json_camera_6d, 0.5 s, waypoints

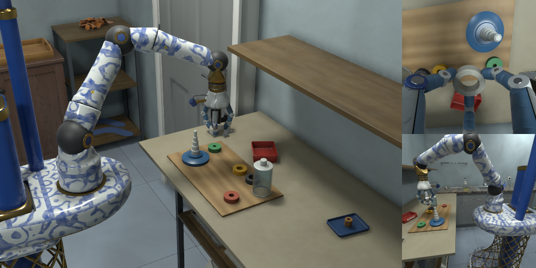R 57 -24 1754, 1 87 48, 16 -48 86, 46, tips 0 -31 146, 27 15 146, -27 16 146. Base. Camera 982, 0 -88 -48
{"arm": {"position": [0.057, -0.024, 1.754], "rotation": [-0.987, -0.070, 0.145, 0.161, -0.479, 0.863], "gripper": 0.046, "thumb": [0.000, -0.031, 0.146], "index": [0.027, 0.015, 0.146], "middle": [-0.027, 0.016, 0.146]}, "base": [0.000, 0.000, 0.000]}

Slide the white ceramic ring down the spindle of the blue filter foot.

{"arm": {"position": [-0.018, -0.039, 1.766], "rotation": [-0.933, -0.165, 0.320, 0.360, -0.451, 0.817], "gripper": 0.031, "thumb": [0.000, -0.015, 0.141], "index": [0.006, 0.004, 0.138], "middle": [-0.007, 0.004, 0.137]}, "base": [0.000, 0.000, 0.000]}
